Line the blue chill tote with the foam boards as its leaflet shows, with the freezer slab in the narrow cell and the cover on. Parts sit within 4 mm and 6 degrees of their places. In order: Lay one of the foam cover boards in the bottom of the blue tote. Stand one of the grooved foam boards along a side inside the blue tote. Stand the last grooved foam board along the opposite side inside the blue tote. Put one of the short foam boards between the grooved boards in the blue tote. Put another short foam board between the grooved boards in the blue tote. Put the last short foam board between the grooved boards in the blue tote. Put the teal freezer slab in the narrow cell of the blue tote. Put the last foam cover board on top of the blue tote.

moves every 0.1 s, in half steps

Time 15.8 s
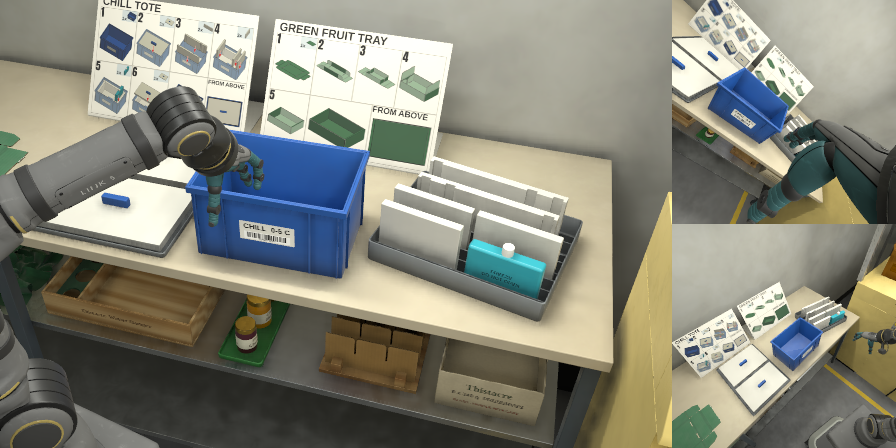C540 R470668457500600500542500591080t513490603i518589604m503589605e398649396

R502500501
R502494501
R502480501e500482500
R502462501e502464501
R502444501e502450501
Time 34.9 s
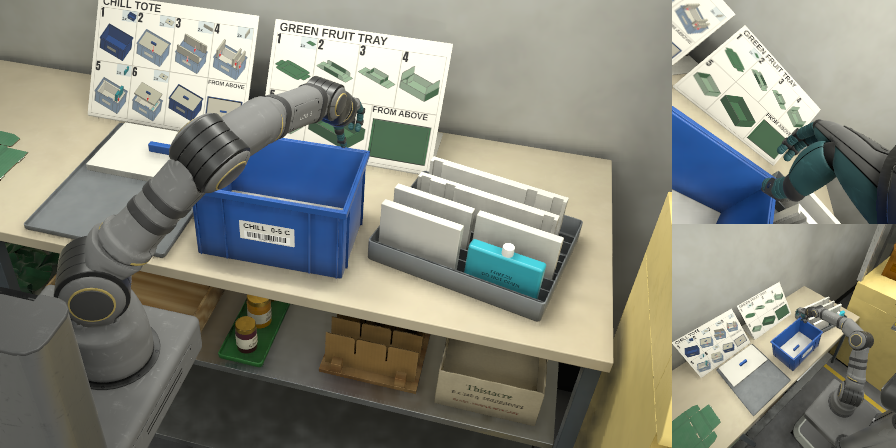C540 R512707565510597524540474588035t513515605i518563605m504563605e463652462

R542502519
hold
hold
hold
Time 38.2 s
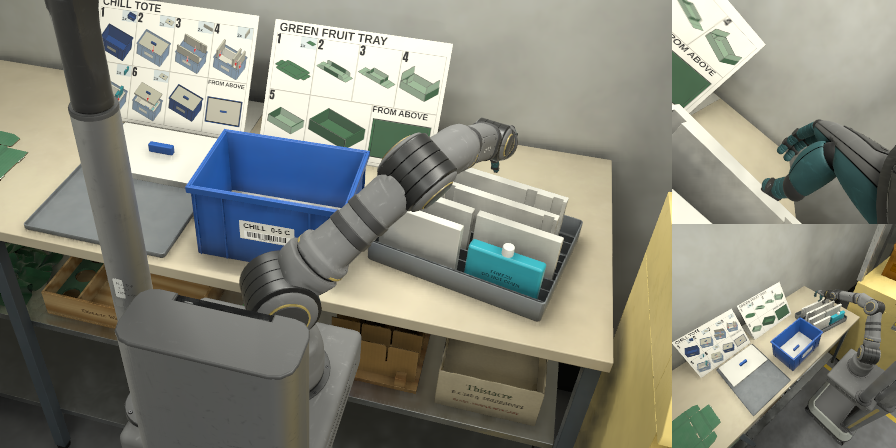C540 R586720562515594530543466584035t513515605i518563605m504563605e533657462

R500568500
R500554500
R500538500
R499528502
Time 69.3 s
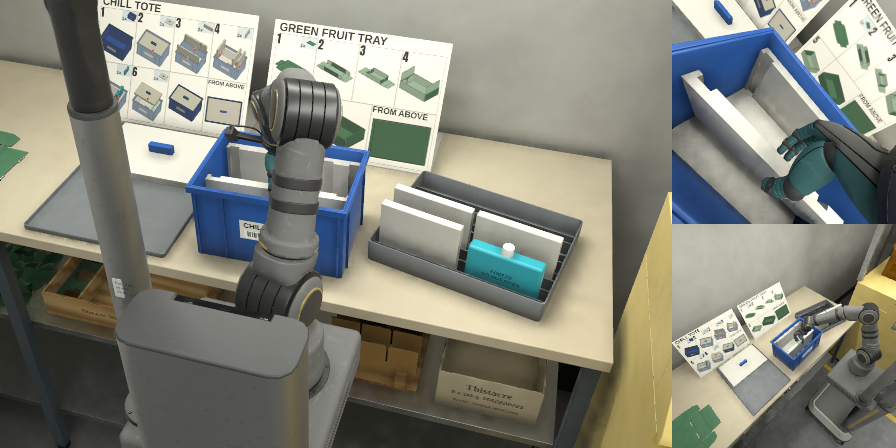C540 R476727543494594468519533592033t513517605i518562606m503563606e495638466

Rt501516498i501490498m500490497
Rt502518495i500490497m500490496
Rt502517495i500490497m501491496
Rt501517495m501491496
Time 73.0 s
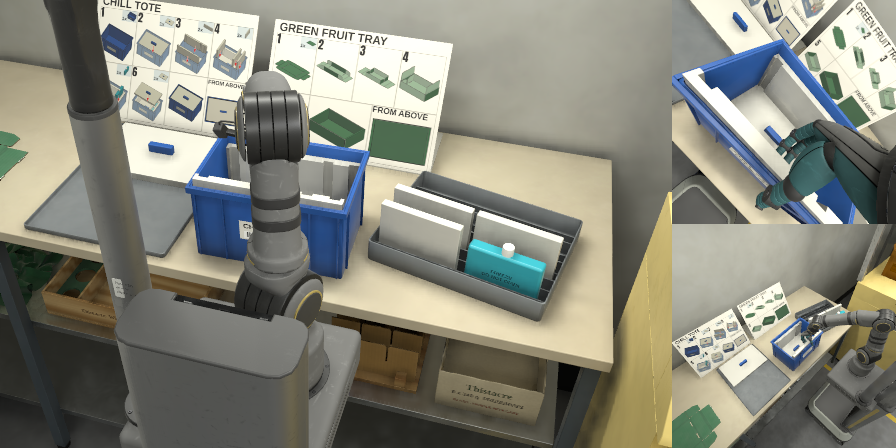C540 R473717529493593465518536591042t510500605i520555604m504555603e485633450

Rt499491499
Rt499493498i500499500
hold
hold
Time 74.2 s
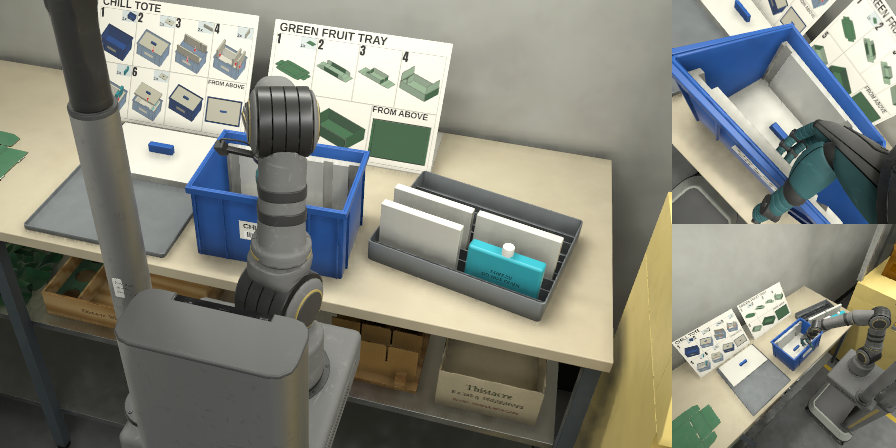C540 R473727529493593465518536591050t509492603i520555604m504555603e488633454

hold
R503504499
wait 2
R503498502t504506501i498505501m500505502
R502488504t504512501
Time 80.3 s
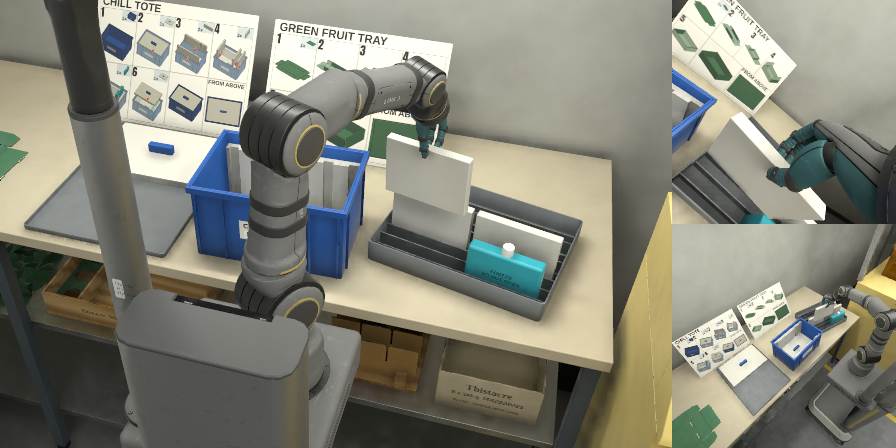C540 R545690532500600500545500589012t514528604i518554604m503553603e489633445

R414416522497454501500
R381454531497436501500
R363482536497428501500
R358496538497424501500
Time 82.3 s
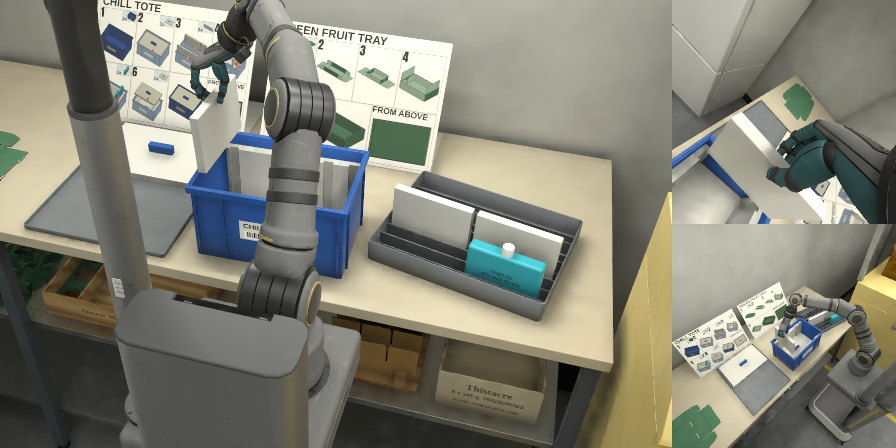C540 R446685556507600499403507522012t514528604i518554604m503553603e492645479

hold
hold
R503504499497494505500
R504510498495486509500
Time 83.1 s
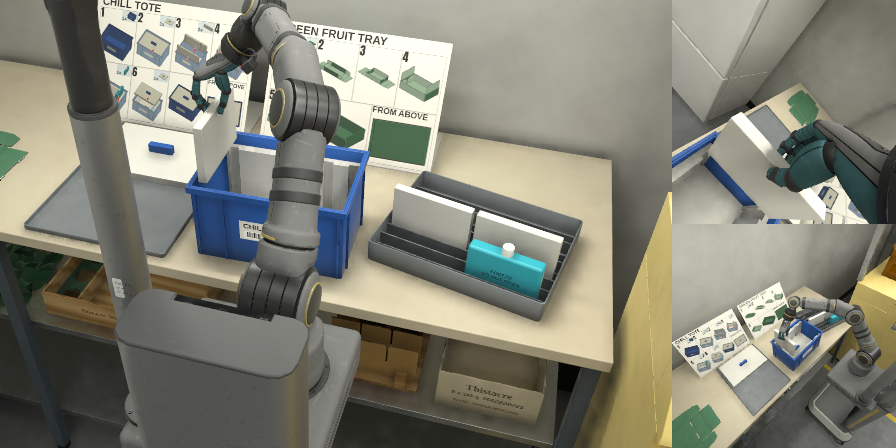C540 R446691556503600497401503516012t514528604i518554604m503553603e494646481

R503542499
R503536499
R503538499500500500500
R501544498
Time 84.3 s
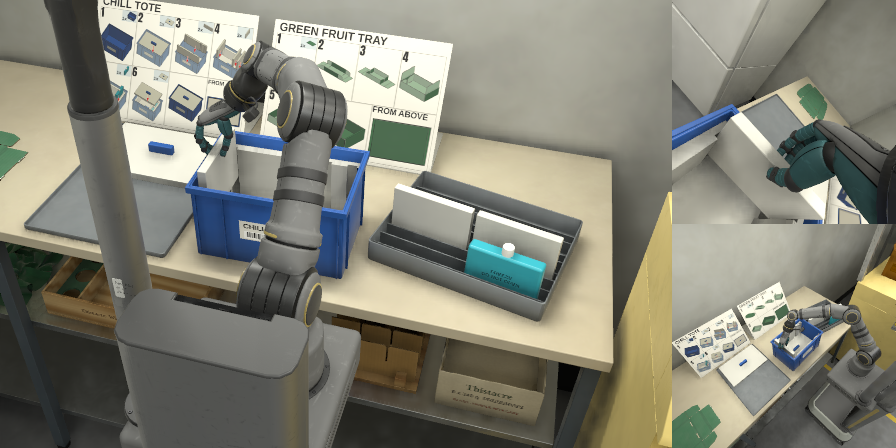C540 R446714556503600497401503516012t514528604i518554604m503553603e496649484

hold
hold
hold
Rt499500500i500505500m500505500
Rt499500500i500507500m500505499
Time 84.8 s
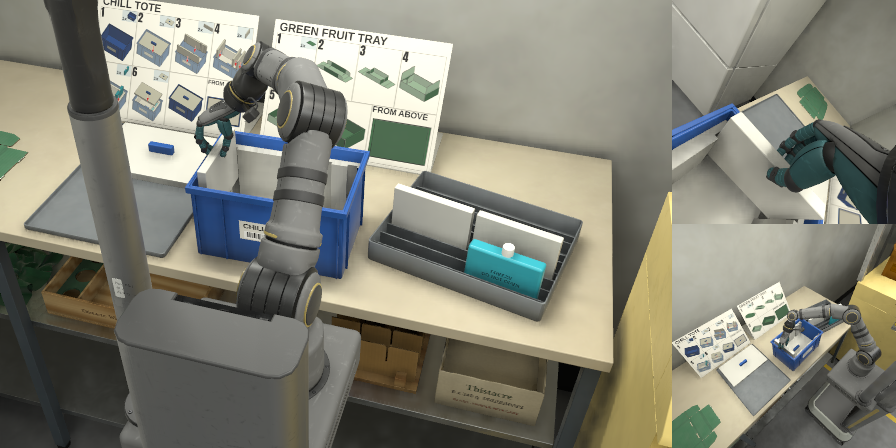C540 R446715556503600497401503516013t514528604i518555604m503554603e496649484

Rt500501500i500511502m500508502
Rt500501500i500511501m500510503
Ri500511501m500510503
Ri500511500m500510502
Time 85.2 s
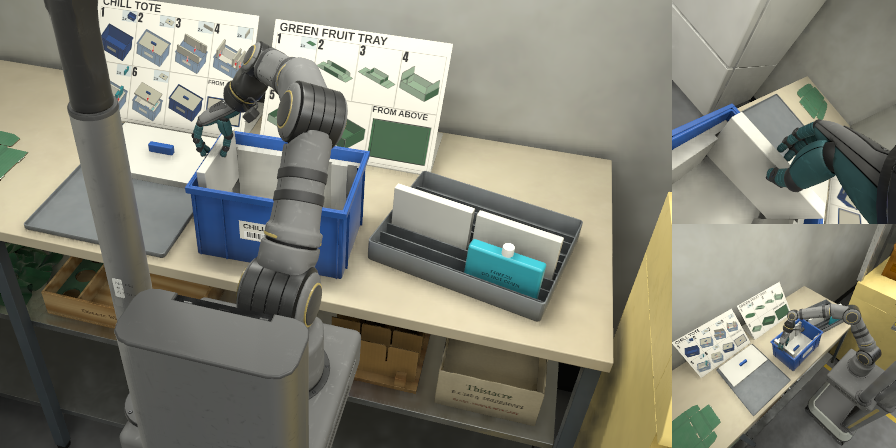C540 R446714556503600497401503516026t514528605i519568606m503565605e496649484

Ri500511499m500511501
Ri501511499m500511501
Ri501511498m500511500
Ri501509498m500510499
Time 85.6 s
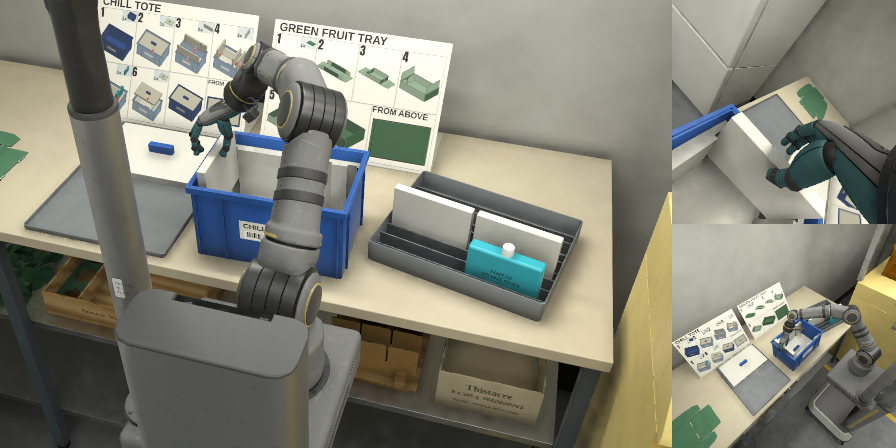C540 R446714556503600497401503516039t514527605i519581605m503578607e496649484

Ri500507499m500509499
Rm500509498
Ri500503500m500508498
Ri500504499m500508498
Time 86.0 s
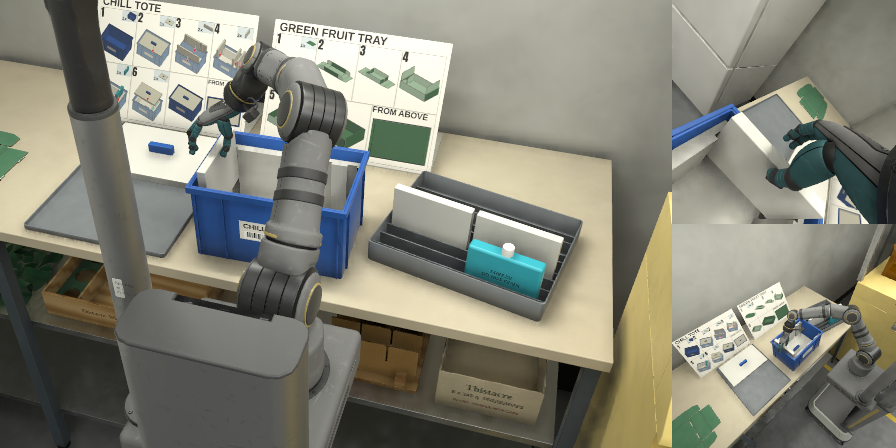C540 R446714556503600497401503516049t514527605i519589604m503589605e496649484

R501504498i501505498m500508497
R501510498i501505498
R500520500
R502530501
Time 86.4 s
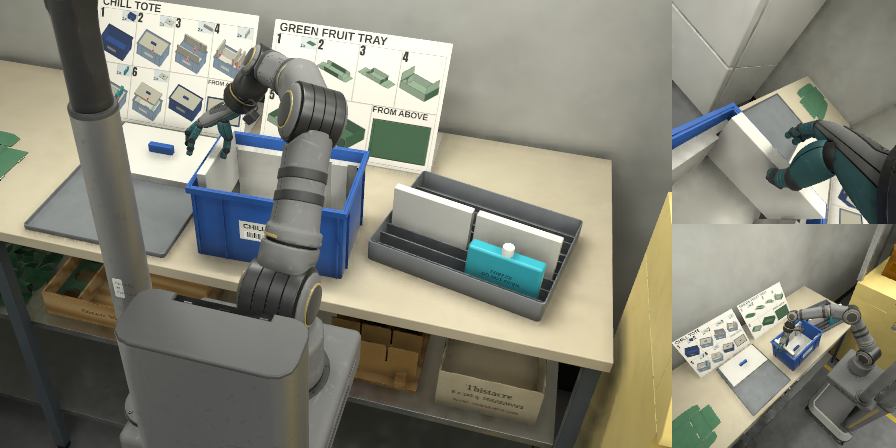C540 R446716556503600497401503516055t514527605i520594602m503597602e496650485

R500540500i500501500
R500544500
R500542500
R500536500
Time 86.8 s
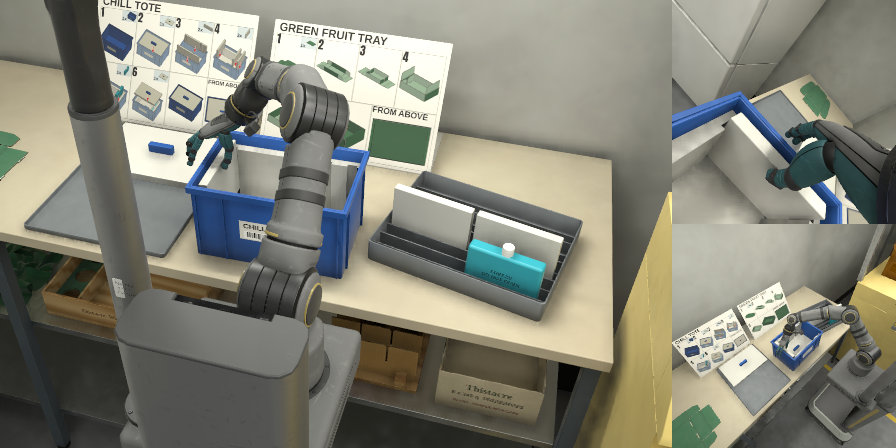C540 R446723556503600497401503516056t514527605i520595602m503597602e497651486

R500528500
R500520500
R500512500
hold
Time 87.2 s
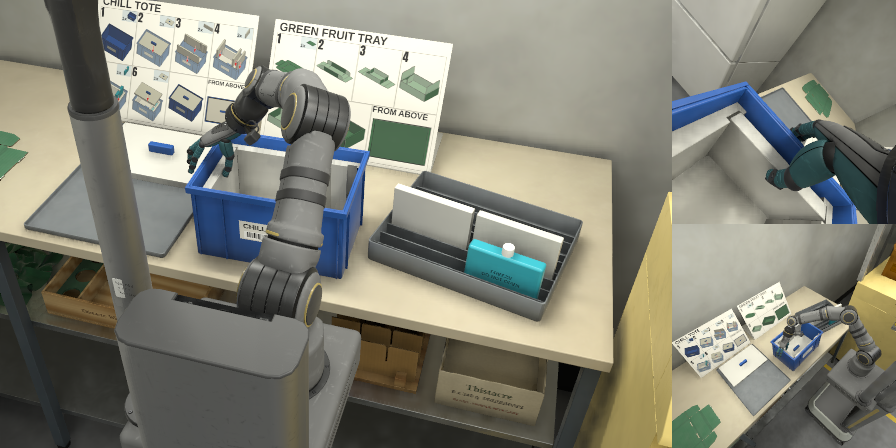C540 R446727556503600497401503516057t514526605i520595602m503597602e497653487

hold
hold
R503496499t499499500i497484504m501487504
R505486499i497478504m501481504
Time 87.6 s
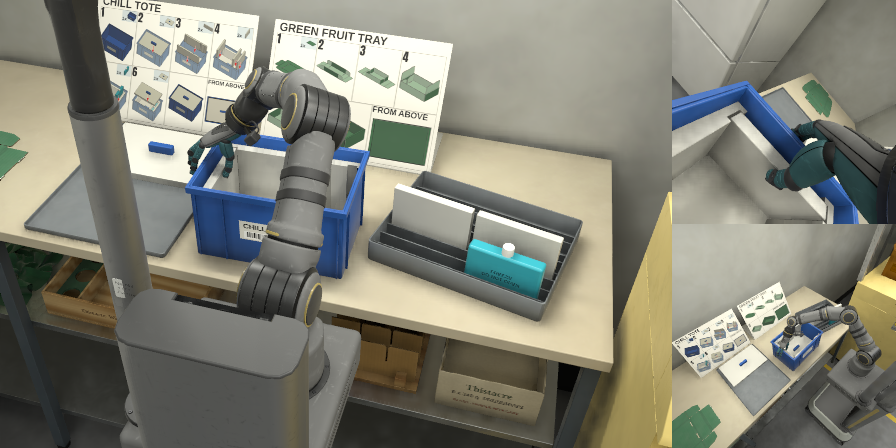C540 R446727556503600497401503516050t513526605i519587604m503591604e497653488

R504450498i498480503m500482503
R505414499500502500500i500487500m500487500
R527396493500510500500i500489500m500488500
R559402487500522500500t500499500i500501500m500488500
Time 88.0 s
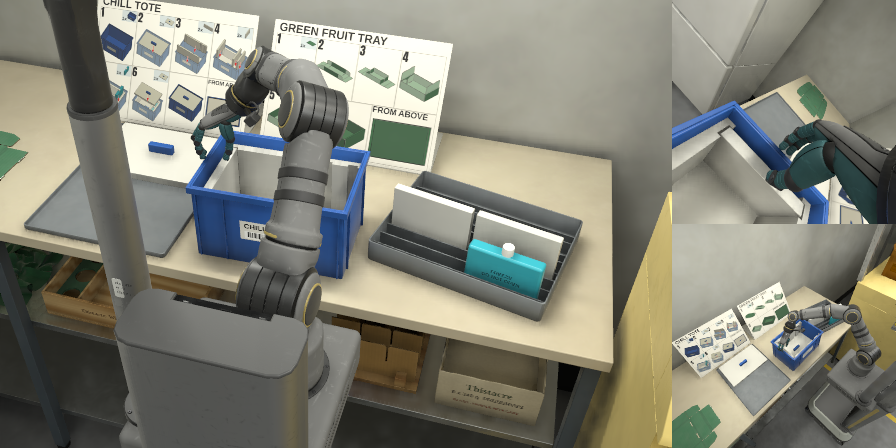C540 R448714555503600497402503519032t513526605i518569606m504572605e497649484

R604432479500538500500t500494499i500501500m500495500
R635464470500550500500t500490500i500495500m500493500
R655488465500556500500
R663498463500560500500t500494500
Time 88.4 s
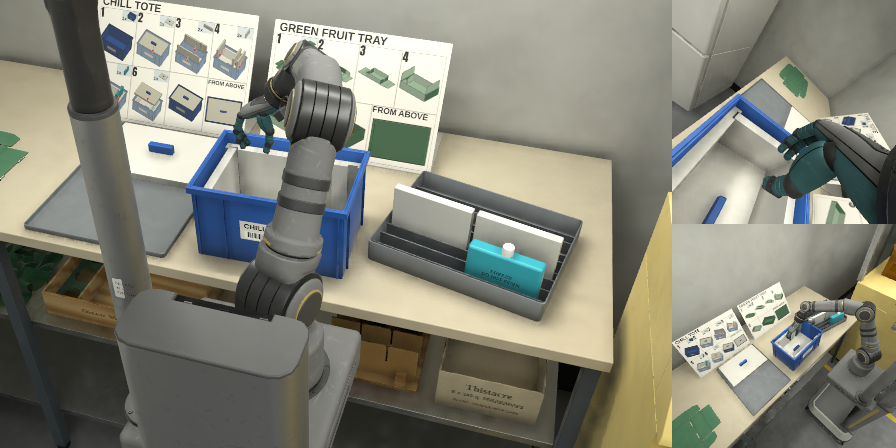C540 R469708551502600497410503544035t513517605i518565606m504564605e499640470

R666500463500560500500
R666500463500560500500
R666500463500560500500
R666500463501562498500
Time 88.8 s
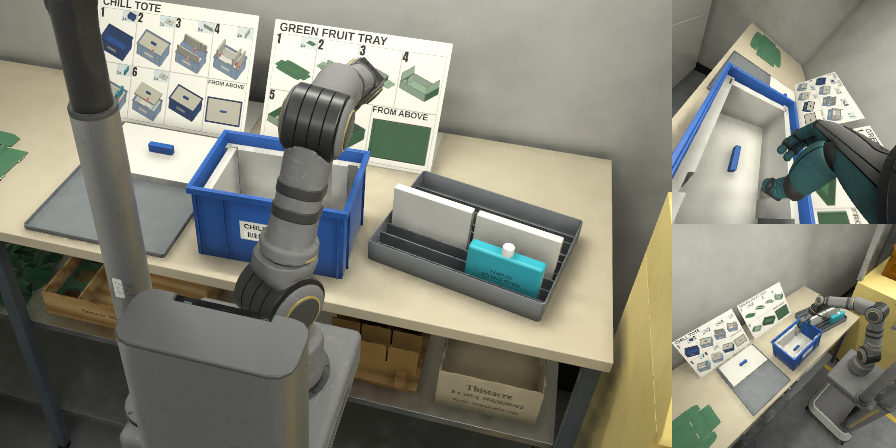C540 R496708545500600497431502572035t512515605i518564606m504563605e499636459

R666500463501562498500
R666500463501562498500
R664500464500560500500
R664498464501560498500
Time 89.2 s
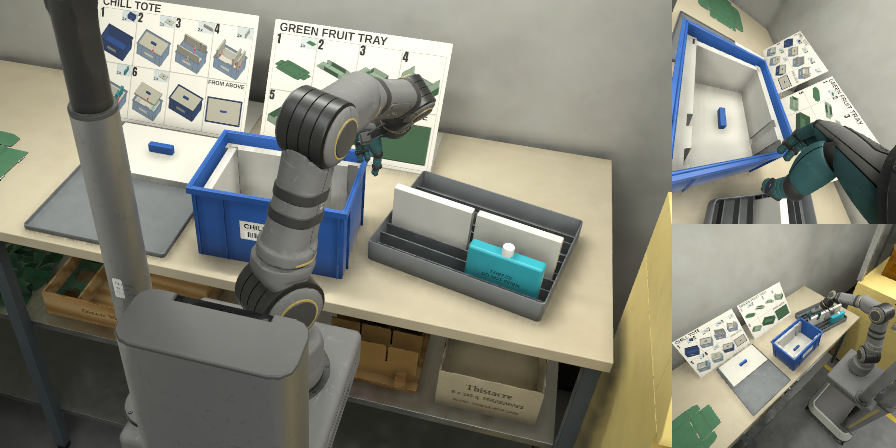C540 R523708539499600498460502592036t512515605i518564606m504563605e499635454

R664498464501560498500
R666500463501562498500
R666500463501562498500
R666500463501562498500
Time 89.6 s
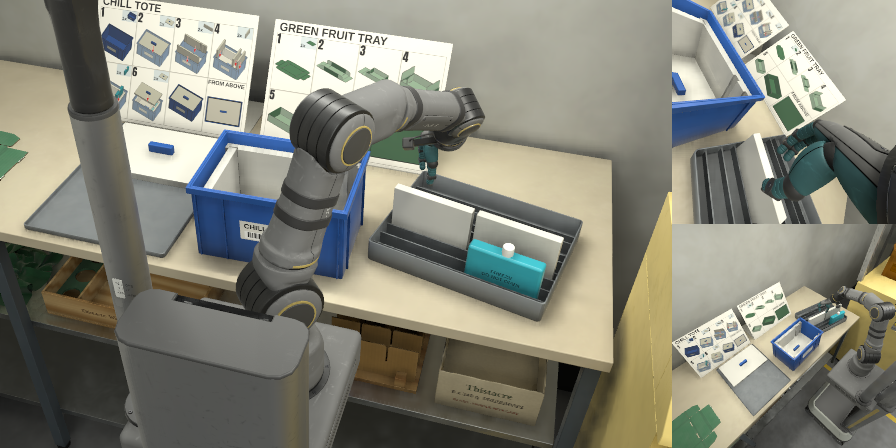C540 R550708534499600499494501600036t512515605i518564606m504563605e504636454

R664500464501560498500
R664502464501560498500
R662506465501560498500
R652518466501558498500
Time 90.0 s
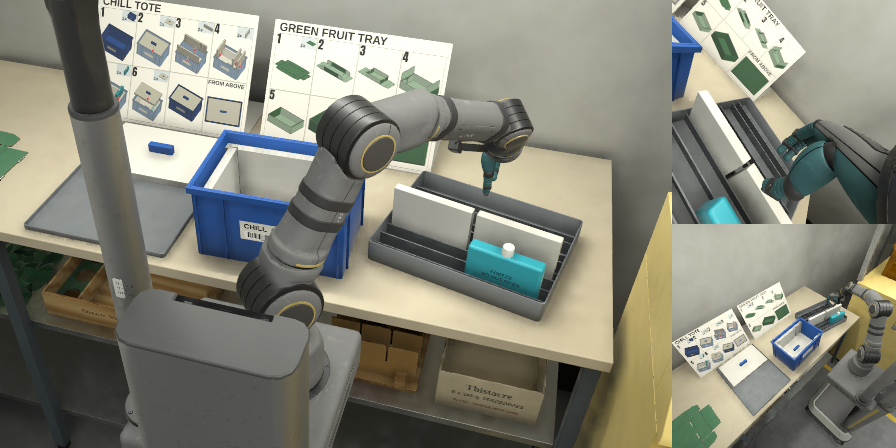C540 R577708528499600500528501596036t512515605i518564606m504563605e512639456

R622548473501546498500
R586576482499532497500
R547584491499518497500
R520574498
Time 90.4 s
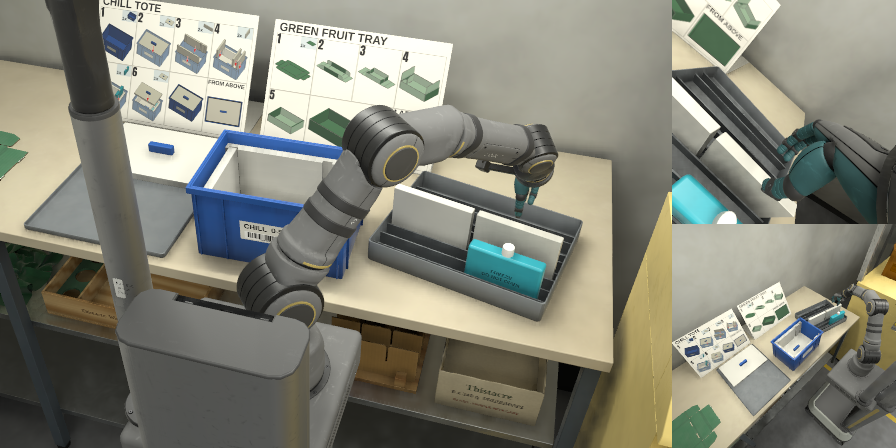C540 R591719525499600500545501589036t512515605i518564606m504563605e521645459

R504548500
hold
hold
hold
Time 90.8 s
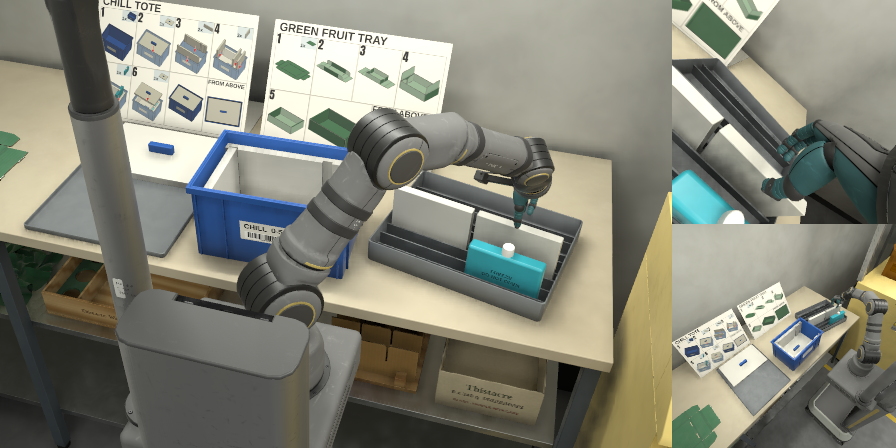C540 R591724525500600500545500589036t512515605i518564606m504563605e522646460

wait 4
R499500502
hold
hold
R499516502
R501530503
R501542503
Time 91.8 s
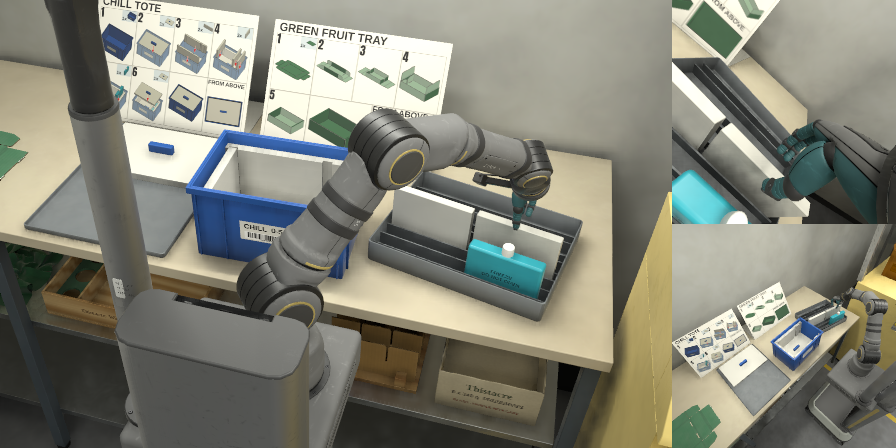C540 R591726525500600500545500589036t512515605i518564606m504563605e523647460

R502540501501500498500
R500528500
hold
hold
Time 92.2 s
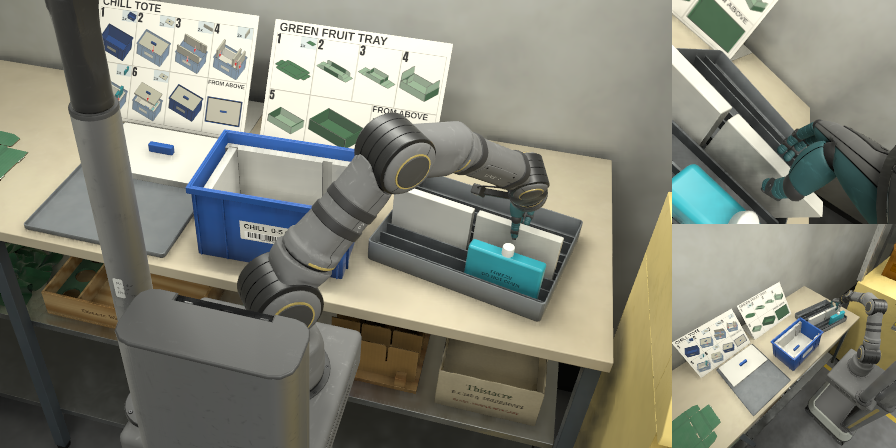C540 R591731525500600500545500589036t512515605i518564606m504563605e525648460

hold
hold
Rt501507500i500494500m500494500
Rt501510501i501495501m499494501
Rt502516498i501490498m500490497
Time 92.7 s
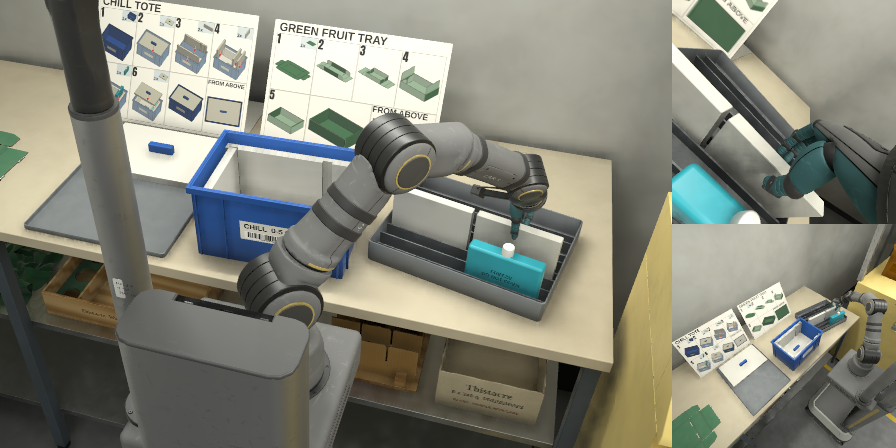C540 R591731525500600500545500589027t513520605i518560606m503559606e525648460

Rt502517496i501490497m500490496
Rt502518495i500490497m501490496
Rt502517495i499490497m500491496
Rt501517494m500491495
Rt500518493
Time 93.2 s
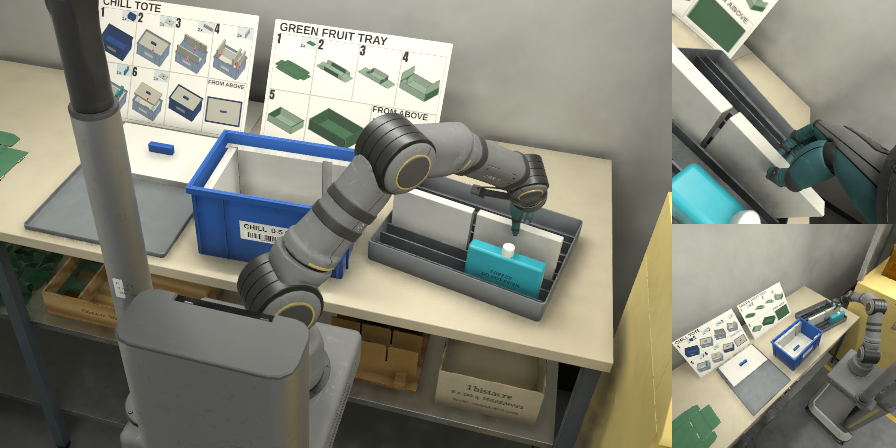C540 R591731525500600500545500589013t514528604i519554604m503554603e525648460

Rm501491496
hold
Rt501518493
hold
hold
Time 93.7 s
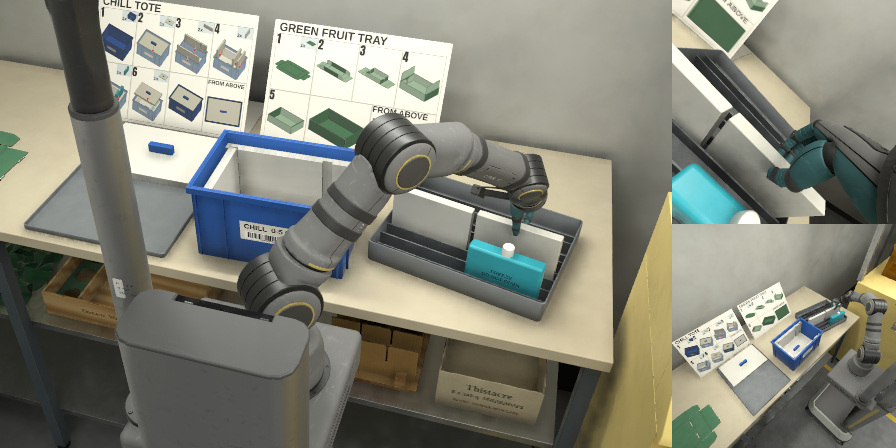C540 R591731525500600500545500589013t514529604i519554604m504554603e525648460

R499488502
R499474502
R499450502
R500426500
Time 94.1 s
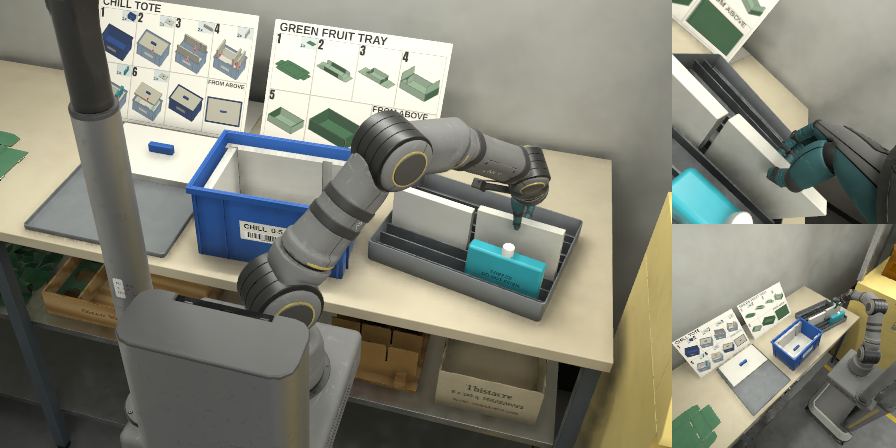C540 R591726525500600500545500589013t514529604i519554604m504554603e524647460

R500394500
R500370500
R499356502
R489354503499506502500
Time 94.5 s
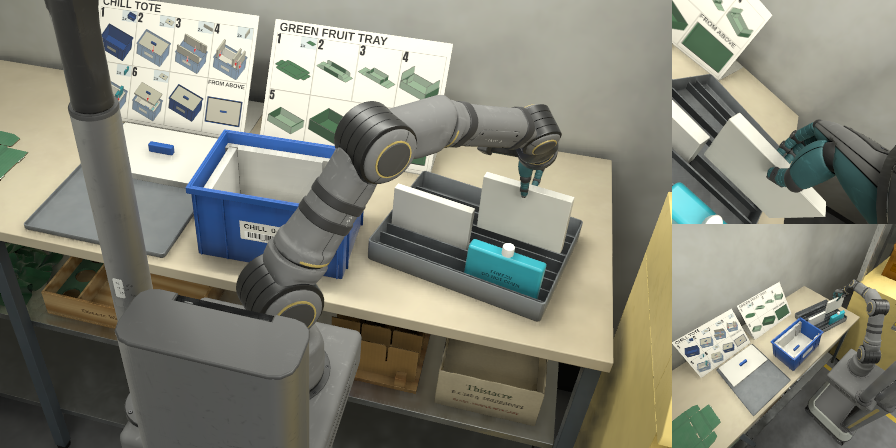C540 R591706525501600500545499589013t514529604i519554604m504554603e518643459

R452374510499522502500
R408400521499542502500
R369428530498558503500
R350446535498568503500
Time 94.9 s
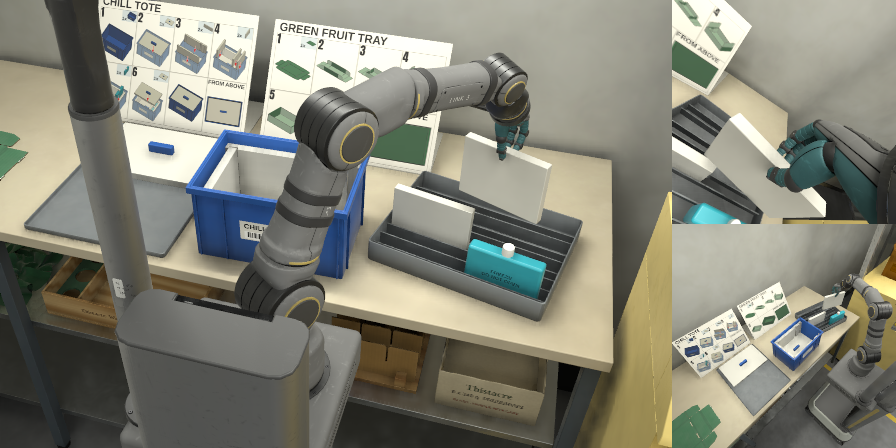C540 R576690528499600499565501576013t514528604i519554604m504554603e505637456

R342458537498572503500
R341466539499574502500
R339470538499574502500
R339474538499576502500
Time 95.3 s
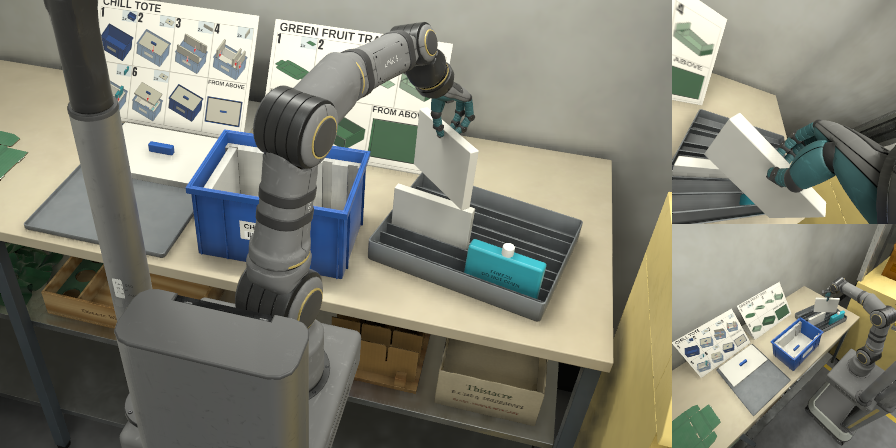C540 R550684534497600499590503544013t514528604i519554604m504554603e493633451

R339480538498576503500
R336484539498576503500
R336492539498576503500
R342498537498572503500
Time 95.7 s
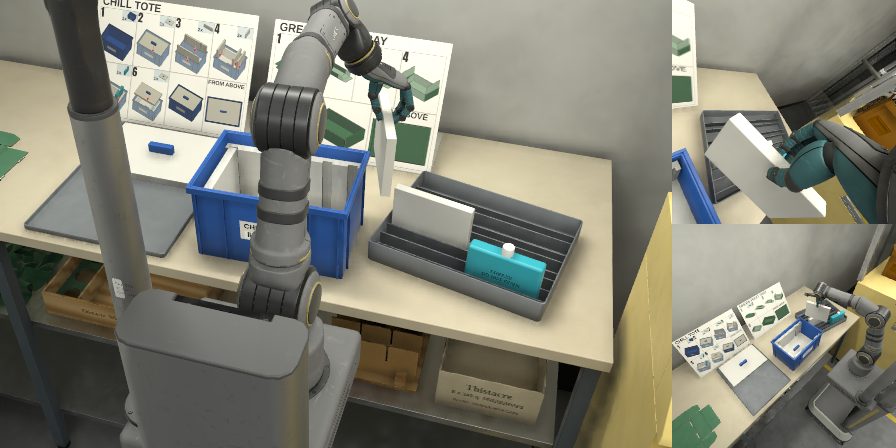C540 R523681540495600501600505503013t514528604i519554604m504554603e490634457

R372514530498558503500
R410524520498542503500
R451524512
R478516505
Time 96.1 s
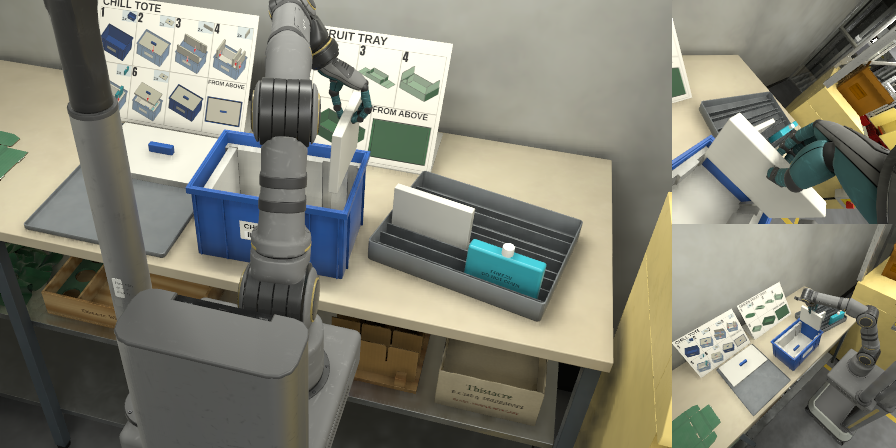C540 R508684543495600502598506480013t514528604i519554604m504554603e488637466

hold
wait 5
R503500499
hold
hold
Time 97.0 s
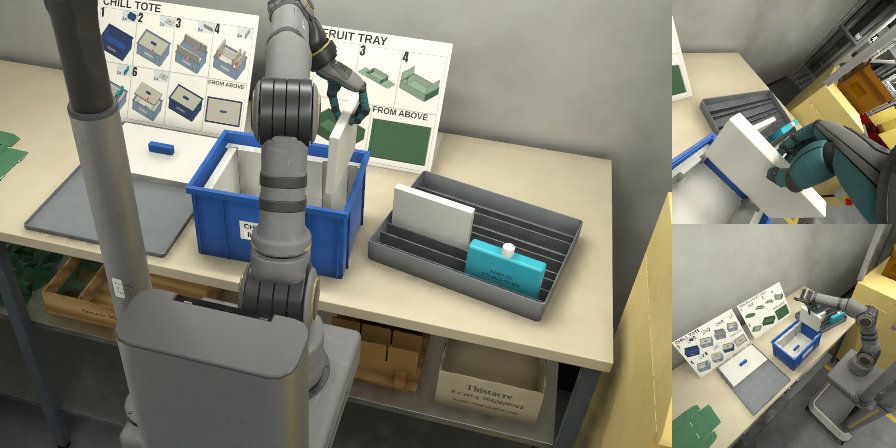C540 R508685543494600502598506480013t514528604i519554604m504554603e488638467

R504504498501498494500
R504512498502496489500
R504528498
R503542499501498494500
